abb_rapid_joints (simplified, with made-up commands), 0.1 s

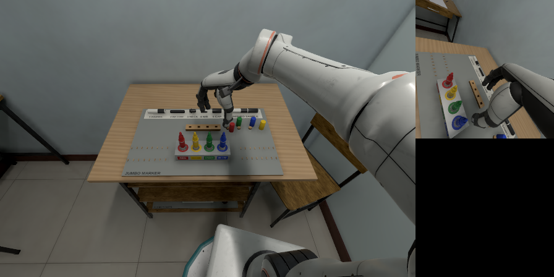R joints -22 -9 114 14 54 -62, 478 273 993, -1 2 -100, 57 82 1, 88, tips 22 11 177, 33 122 178, 9 119 178, -14 57 94, -30 55 85. Torso joints 374. Camera 14 177 1435, 61 16 -78, 26 -97 0
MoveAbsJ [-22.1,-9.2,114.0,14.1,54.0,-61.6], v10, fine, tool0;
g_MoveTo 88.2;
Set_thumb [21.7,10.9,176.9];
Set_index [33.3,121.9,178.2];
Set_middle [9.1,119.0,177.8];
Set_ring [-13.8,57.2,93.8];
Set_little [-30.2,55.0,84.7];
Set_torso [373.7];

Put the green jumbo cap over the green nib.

MoveAbsJ [-19.3,-6.8,113.7,12.5,48.8,-54.3], v300, fine, tool0;
g_MoveTo 69.6;
Set_thumb [21.7,20.9,176.9];
Set_index [33.3,110.9,178.2];
Set_middle [9.1,107.0,177.8];
Set_ring [-13.8,57.3,94.0];
Set_little [-29.7,54.9,84.2];
